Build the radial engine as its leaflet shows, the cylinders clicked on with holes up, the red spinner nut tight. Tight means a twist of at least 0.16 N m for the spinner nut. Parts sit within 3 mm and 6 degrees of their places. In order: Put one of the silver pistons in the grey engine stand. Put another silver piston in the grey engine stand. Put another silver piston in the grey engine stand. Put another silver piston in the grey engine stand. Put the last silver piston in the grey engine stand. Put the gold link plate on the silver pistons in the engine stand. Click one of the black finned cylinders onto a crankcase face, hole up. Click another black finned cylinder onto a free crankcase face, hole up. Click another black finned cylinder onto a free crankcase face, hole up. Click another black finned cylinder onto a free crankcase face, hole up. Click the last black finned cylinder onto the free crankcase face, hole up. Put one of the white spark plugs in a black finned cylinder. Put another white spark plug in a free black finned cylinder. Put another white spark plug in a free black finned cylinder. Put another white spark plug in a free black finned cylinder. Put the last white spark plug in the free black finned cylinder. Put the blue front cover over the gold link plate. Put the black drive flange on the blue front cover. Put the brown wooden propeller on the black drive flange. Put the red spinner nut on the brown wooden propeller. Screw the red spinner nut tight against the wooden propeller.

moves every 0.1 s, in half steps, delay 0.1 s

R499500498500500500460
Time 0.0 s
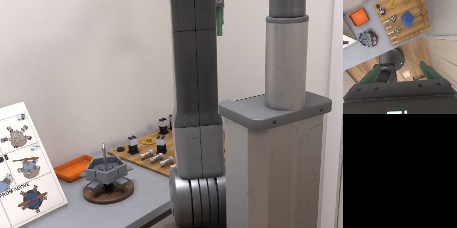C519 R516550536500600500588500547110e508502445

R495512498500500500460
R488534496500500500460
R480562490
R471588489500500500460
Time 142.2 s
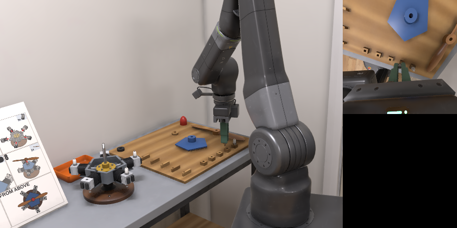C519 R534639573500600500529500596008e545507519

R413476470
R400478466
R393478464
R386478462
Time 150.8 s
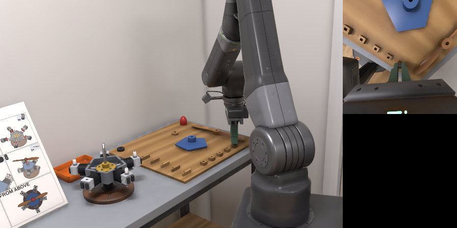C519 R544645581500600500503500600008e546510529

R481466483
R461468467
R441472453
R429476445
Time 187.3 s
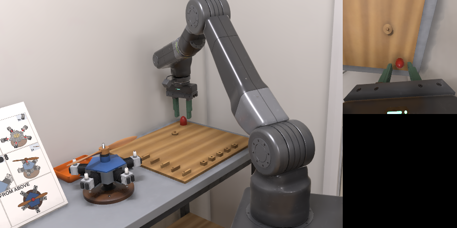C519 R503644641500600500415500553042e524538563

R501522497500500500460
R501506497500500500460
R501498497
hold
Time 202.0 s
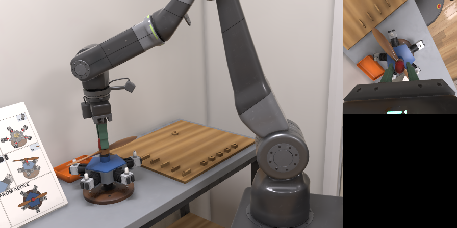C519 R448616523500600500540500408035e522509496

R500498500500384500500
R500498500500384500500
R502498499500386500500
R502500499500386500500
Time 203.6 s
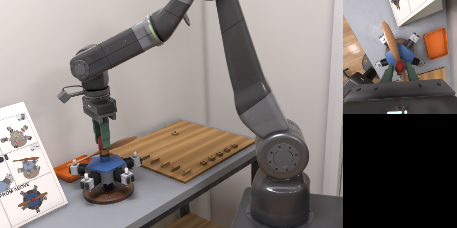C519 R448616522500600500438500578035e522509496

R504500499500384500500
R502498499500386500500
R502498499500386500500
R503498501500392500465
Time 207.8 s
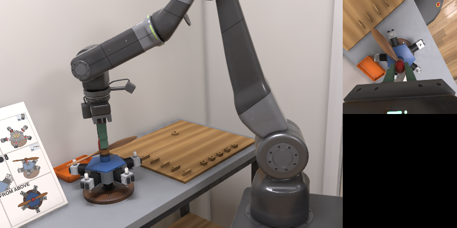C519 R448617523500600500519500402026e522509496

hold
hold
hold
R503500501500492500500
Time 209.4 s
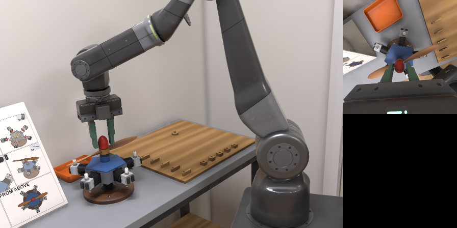C519 R448617523500600500586500551035e522509496

R502498499500384500500
R502498499500384500500
R502498499500386500500
R502498499500386500500
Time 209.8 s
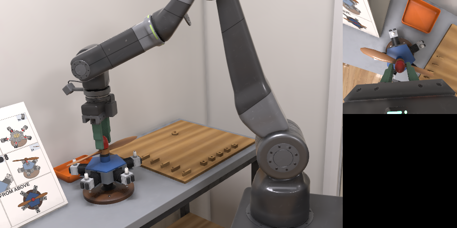C519 R448616522500600500517500598035e522509496

R502498499500386500500
R502500499500384500500
R502500499500384500500
R502500499500386500500
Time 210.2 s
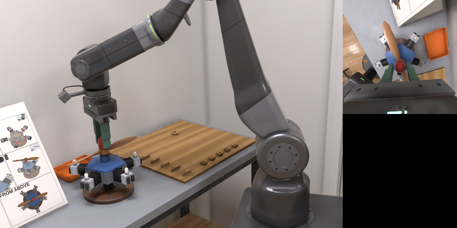C519 R448616522500600500438500578035e522509496

R502498499500386500500
R504498499500386500500
R504498499501384502500
R503498501501392502465
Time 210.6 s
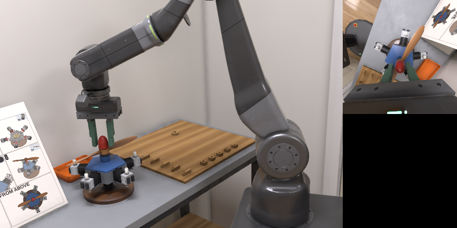C519 R448616522500600500401500515035e522509496

R503498501500432500500
hold
hold
R502500499500500500500
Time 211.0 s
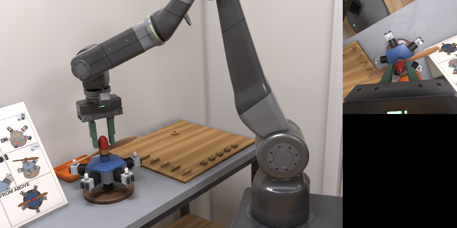C519 R448616522500600500411500455030e522509496

hold
hold
hold
R504500501500548500500
R503500501500596500500
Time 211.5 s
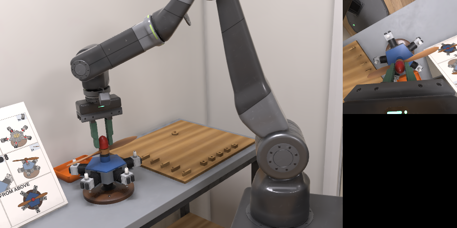C519 R448616522500600500411500455027e522509496

R503500501500614500500
R503500501500616500500
R504500501500618500500
R504500501500618500500
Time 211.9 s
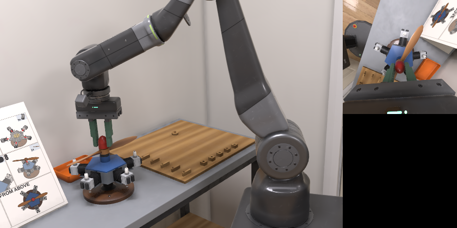C519 R448616522500600500404500528027e522509496

R504500501500616500500
R504500501500616500500
R504500501500618500500
R506500500499618498500
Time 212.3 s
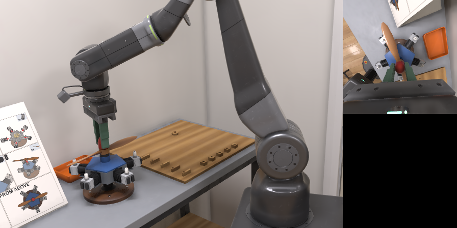C519 R447616522500600500458500591027e522509496

R506500500499616498500
R506500500500616500500
R506500500500618500500
R506500500499618498500
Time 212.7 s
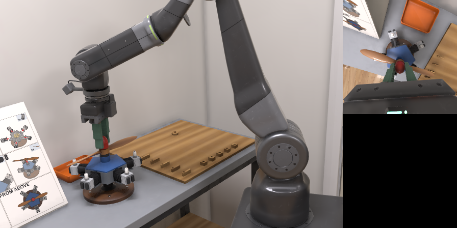C519 R447617523499600500540500592027e522509496

R506500500497616499500
R506500498498616501500
R506500498500618500500
R506500498500618500500
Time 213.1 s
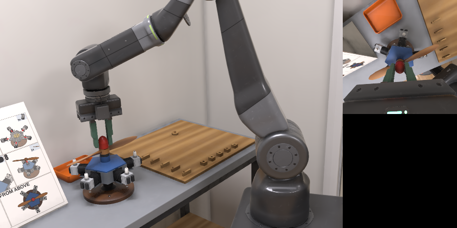C519 R448617523500600500595500530027e522509496

R506500498498616501500
R506500498498616501500
R506500498500618500500
R506500498500618500500
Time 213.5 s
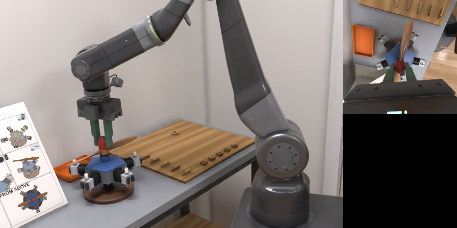C519 R448617523500600500585500448027e522509496

R503500497500616500500
R504500499500608500514
R504500499500570500508
R504500499500528500500
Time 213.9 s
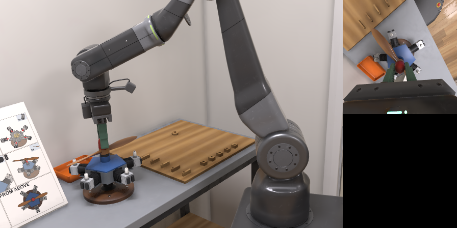C519 R448617523500600500519500402026e522509496

hold
hold
hold
R500498500500492500500
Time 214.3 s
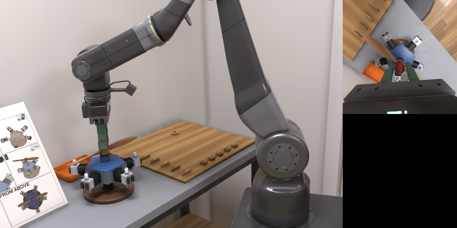C519 R448617522500600500507500400034e522509496

R500498500500452500500
R502498499500410500500
R503498501500390500500
R503498501500386500500
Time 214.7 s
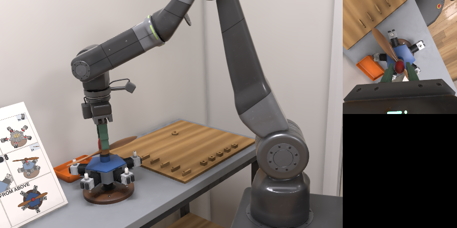C519 R448617522500600500540500408034e522509496

R500500500500386500500
R500500500500384500500
R500498500500384500500
R502498499500386500500
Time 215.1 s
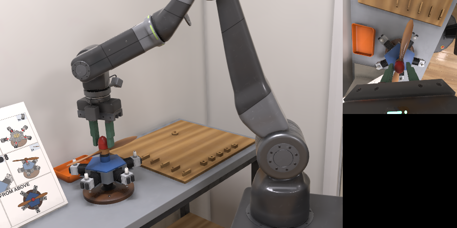C519 R448617523500600500595500470034e522509496

R502500499500386500500
R502500499500384500500
R502498499500384500500
R502498499500386500500
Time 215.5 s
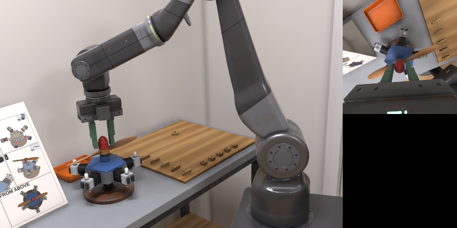C519 R448617523500600500586500552034e522509496

R502498499500386500500
R502500499500386500500
R502500499500386500500
R502498499500384500500
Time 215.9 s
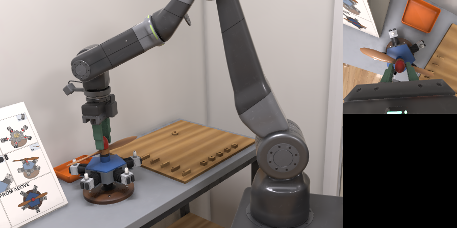C519 R448617523500600500528500596034e522509496

R502498499500384500500
R502498499500386500500
R502500499502386499500
R502500499500384500500
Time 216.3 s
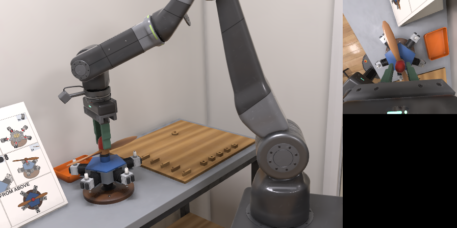C519 R448617522500600499438501578034e522509496

R504500499500384500500
R504498499501386502500
R502498499501386502500
R502498499500394500465
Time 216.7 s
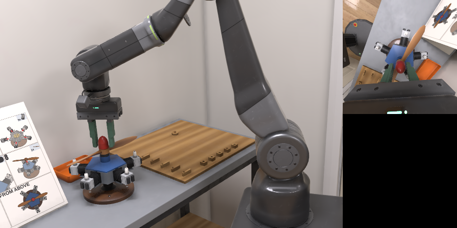C519 R448617522500600500400500505034e522509496

R503498501500432500500
R502498499500474500500
hold
hold
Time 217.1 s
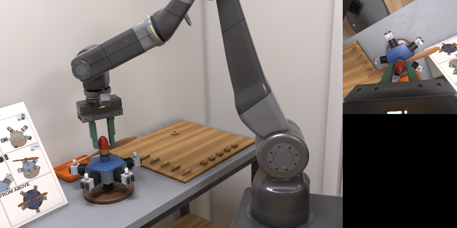C519 R448617522500600500411500455029e522509496

hold
hold
hold
R503500501500548500500
R503500501500596500500
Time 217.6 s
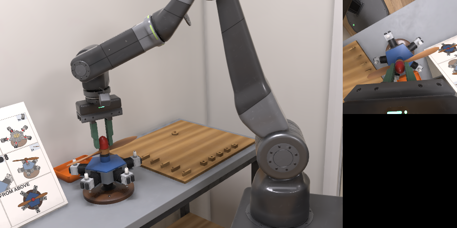C519 R448617522500600500409500458026e522509496

R503500501500614500500
R503500501500616500500
R504500501500616500500
R505500502500616500500
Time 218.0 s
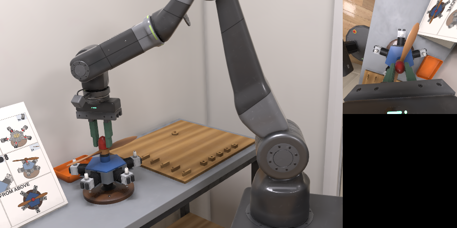C519 R448617522500600500408500538026e522509496

R505500502500616500500
R507500502500618500500
R507500502500618500500
R507500502499616498500
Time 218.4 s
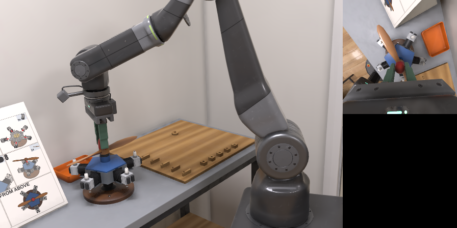C519 R447617522499600500468500595026e522509496

R506500500499616498500
R508500499499616498500
R508500499499616498500
R508500499499616498500
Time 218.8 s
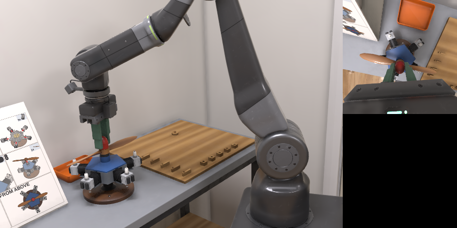C519 R447617523499600501550500587026e522509496

R508500499497618499500
R508500497498618501500
R508500497500616500500
R508500497500616500500
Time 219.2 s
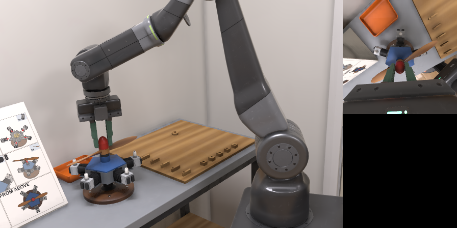C519 R448617523500600501598500520026e522509496

R506500498498616501500
R505500496498608501500
R505500496498570501500
R503500497500530500500
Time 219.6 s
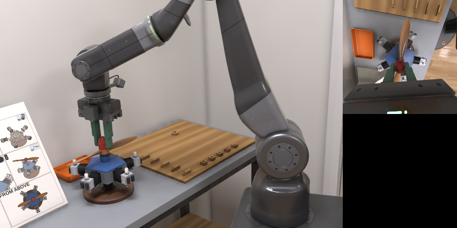C519 R448617523500600500584500446027e522509496

hold
hold
R506500498499502498514
R506500500499502498512
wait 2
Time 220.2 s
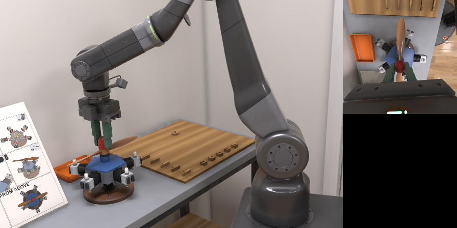C519 R448617523500600500581500441027e522509496

R502498499
hold
R500494500
R502470499
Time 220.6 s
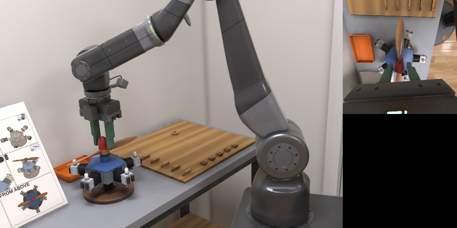C519 R448617523500600500580500441039e522509496

R506442498
R525426493
R546424487
R562424482
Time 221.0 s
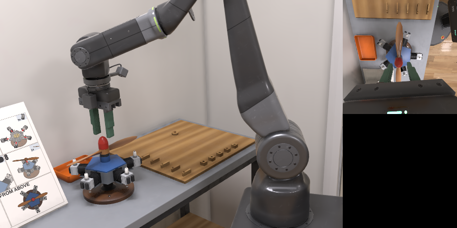C519 R450607522500600500580500440039e528507495

R562430482
R545442488
R526458495
R510478498
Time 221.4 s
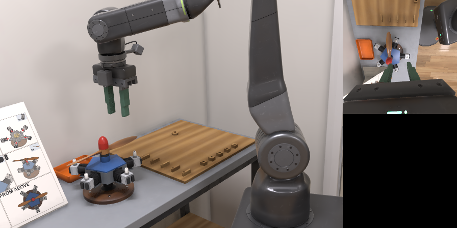C519 R462592519500600500580500441039e545503492

hold
hold
hold
hold
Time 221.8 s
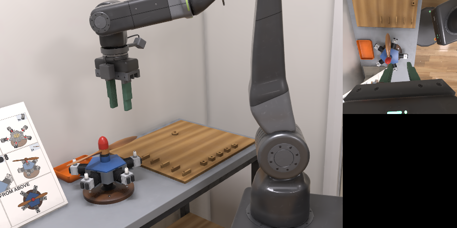C519 R463590519500600500580500440039e547503492

hold
R500500500
hold
R500500500
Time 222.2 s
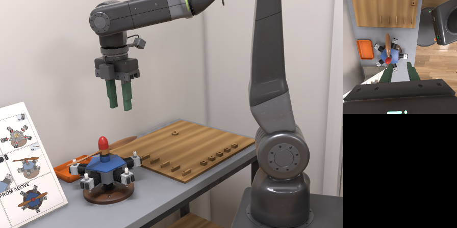C519 R463590519500600500580500440039e547503492

R500500500
hold
hold
hold
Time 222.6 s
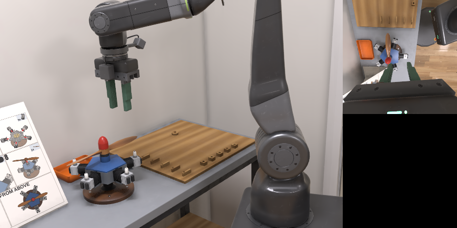C519 R463590519500600500580500440039e546503492

done
